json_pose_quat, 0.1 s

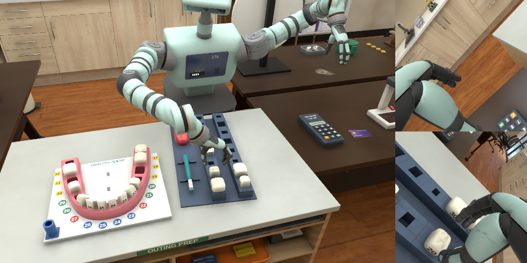R 652 -120 93, 0 0 -100, 12 99 0, 45, tips 12 10 104, 18 68 106, 4 68 105. L 417 415 293, 0 0 -100, -100 0 0, 81, tips 13 10 103, 18 -89 104, 3 -90 105. Base. Camera 1347 -363 733, -79 21 -58, 26 97 0
{"right": {"position": [0.652, -0.120, 0.093], "rotation": [0.000, -0.058, -0.998, -0.001], "gripper": 0.045, "thumb": [0.012, 0.010, 0.104], "index": [0.018, 0.068, 0.106], "middle": [0.004, 0.068, 0.105]}, "left": {"position": [0.417, 0.415, 0.293], "rotation": [0.001, 0.707, -0.707, -0.001], "gripper": 0.081, "thumb": [0.013, 0.010, 0.103], "index": [0.018, -0.089, 0.104], "middle": [0.003, -0.090, 0.105]}, "base": [0.000, 0.000, 0.000]}

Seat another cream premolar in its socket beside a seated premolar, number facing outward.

{"right": {"position": [0.651, -0.119, 0.080], "rotation": [0.001, -0.054, -0.999, -0.001], "gripper": 0.041, "thumb": [0.012, 0.014, 0.104], "index": [0.018, 0.065, 0.106], "middle": [0.004, 0.065, 0.105]}}
